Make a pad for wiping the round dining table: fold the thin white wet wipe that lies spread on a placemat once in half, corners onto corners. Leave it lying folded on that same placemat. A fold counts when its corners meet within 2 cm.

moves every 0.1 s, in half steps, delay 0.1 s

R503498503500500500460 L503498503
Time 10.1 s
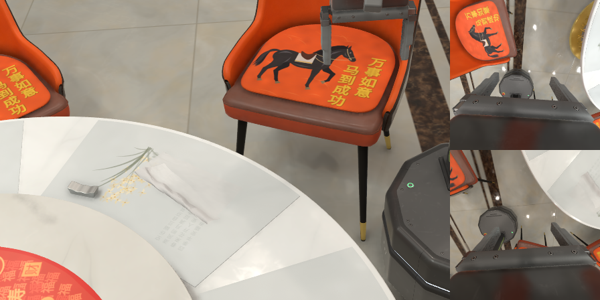C542 R540667489500600500400500500110e502635546 L621663426500600500400500500110e657633486

R496502502499502501460
R483508501499506501460
R462520497496514502500
R437536494494520503460
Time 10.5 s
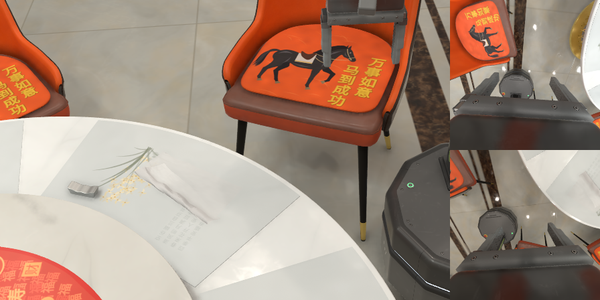C542 R537669488500600500400500504089e501634548 L621663426500600500400500500110e657633486

R419548491492526503460
R406556490490532505460
R399560489490534505500
R398562487490534505500
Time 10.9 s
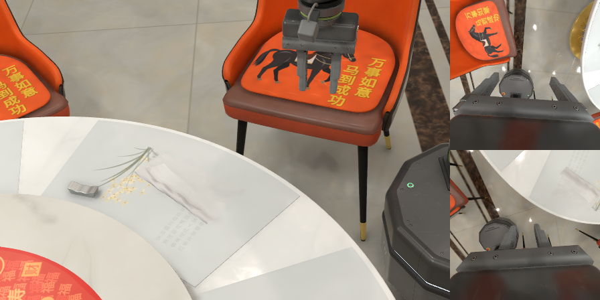C542 R518680486496600494403498525032e498627558 L621663426500600500400500500110e657633486

R398562487489536506500
R399562489490536507500
R399564489492534506500
R400566487490534505500
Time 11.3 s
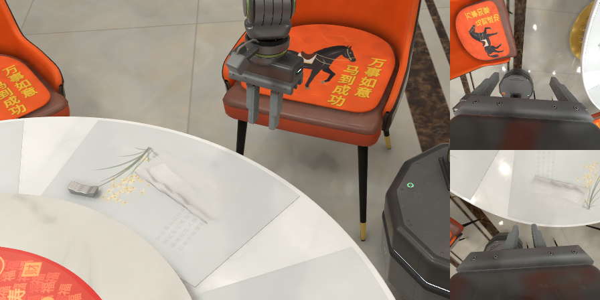C542 R495695483490599490413497550028e499630562 L621663426500600500400500500110e657633485

R403570487489536506500
R405570488489536506500
R413568488490532505500
R425562490492528506500
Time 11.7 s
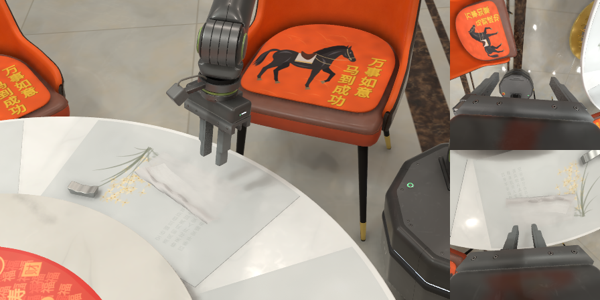C542 R473710480484598486429499571028e503641558 L621663426500600500400500500110e657633485

R444550492493522505500
R462536494494514503500
R477522495
R491510498499502501500
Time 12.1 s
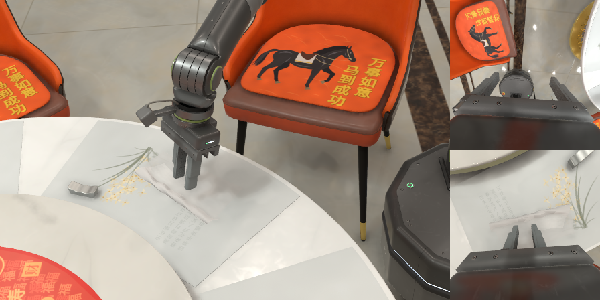C542 R461721479480597485440500580028e508648550 L621663426500600500400500500110e657633486

R500502500
hold
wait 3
R504496501
R506494503
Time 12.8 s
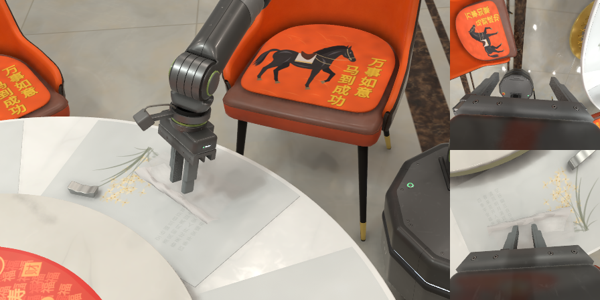C542 R460722478479597485440500580028e509649548 L621663426500600500400500500110e657633486

hold
hold
hold
R501498501
R501502501
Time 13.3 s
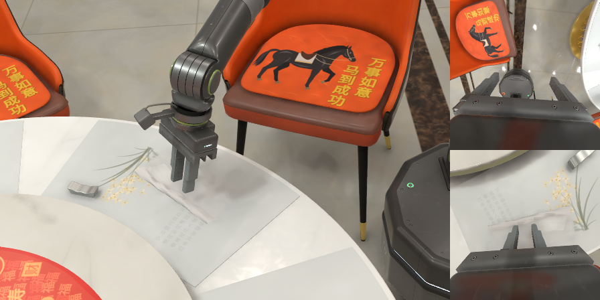C542 R460722479479597485440500580028e509649548 L621663426500600500400500500110e657633486

R503506503
R502508504
R500506503
R501506501
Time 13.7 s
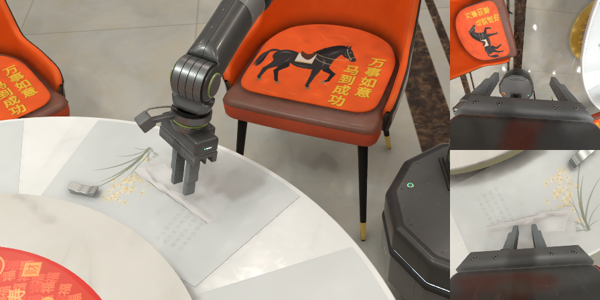C542 R460723479479597484440500580028e509650548 L621663426500600500400500500110e657633486

R503506503
R503506503
R503506503500502500500
R503508503
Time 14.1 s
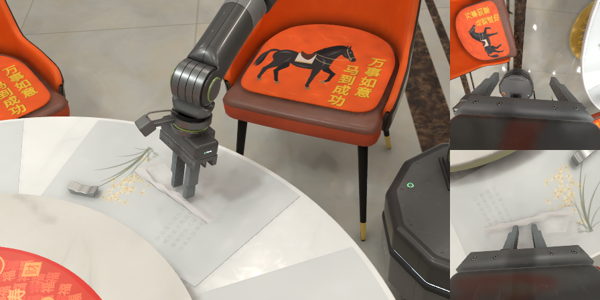C542 R460725479479597485440500580028e510651547 L621663426500600500400500500110e657633486

R501506501500500500500
R501506501
R503498503
hold
